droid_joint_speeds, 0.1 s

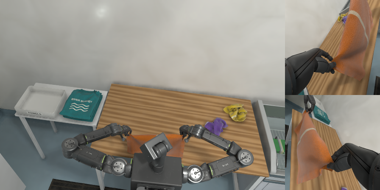R joints 108 73 -89 141 82 -66 33, 393 -190 307, 9 -4 -100, 78 62 4, 0, tips 13 31 105, 18 43 106, 2 41 105, -11 38 102, -24 40 92. L joints 118 81 -123 138 71 -46 28, 408 195 222, 5 -3 -100, -80 59 -6, 0, tips 19 -50 100, 17 -62 105, 4 -34 102, -11 -45 102, -24 -47 92. Torso joints 741. Base. Camera -552 45 1651, 69 4 -72, 9 -100 3

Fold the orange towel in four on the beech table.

[-0.16, -0.19, -0.08, -0.24, -0.25, 0.01, 0.10, 1.00, 0.000, 0.000, 0.000, 0.000, 0.000, 0.000, 0.000, 0.000, 0.000, 0.000, 0.000, 0.000, 0.000, 0.000, 0.000, -0.16, -0.22, 0.00, -0.20, -0.26, 0.09, 0.33, 1.00, 0.000, 0.000, 0.000, 0.000, 0.000, 0.000, 0.000, 0.000, 0.000, 0.000, 0.000, 0.000, 0.000, 0.000, 0.000, 0.000, 0.000, 0.000, 0.00]
